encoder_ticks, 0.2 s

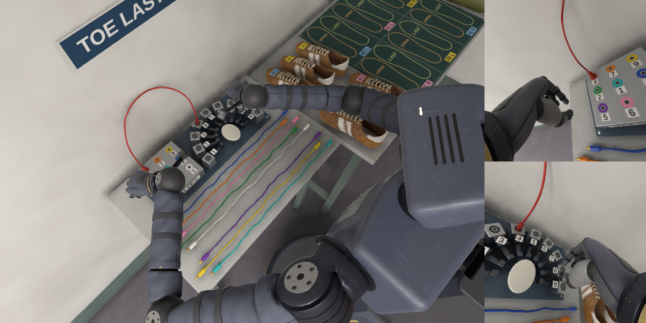R joints 53 18 -58 87 12 -90 60, 634 -102 141, 5 -13 -99, 98 -21 8, 4, tips 15 33 124, 15 61 125, 6 43 74, -10 41 65, -21 39 60. L joints 45 48 -52 102 20 -83 62, 596 314 142, 6 16 -98, -93 -35 -12, 5, tips 15 -33 124, 15 -61 125, 7 -44 74, -10 -40 66, -21 -39 60. Torso joints 774. Base. Camera 110 329 1056, 35 -29 -89, -69 -73 -3
2646,2249,1383,3038,2188,1025,2728,4,15,33,124,15,61,125,6,43,74,-10,41,65,-21,39,60,2554,2589,1456,3212,2275,1108,2750,5,15,-33,124,15,-61,125,7,-44,74,-10,-40,66,-21,-39,60,774,0,0,2048

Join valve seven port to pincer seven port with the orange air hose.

2641,2282,1342,3101,2169,955,2685,5,15,32,124,15,61,125,6,43,74,-10,41,66,-21,39,60,2553,2594,1413,3265,2231,1030,2718,5,15,-33,124,16,-62,125,6,-44,75,-10,-40,65,-21,-39,60,774,0,0,2048
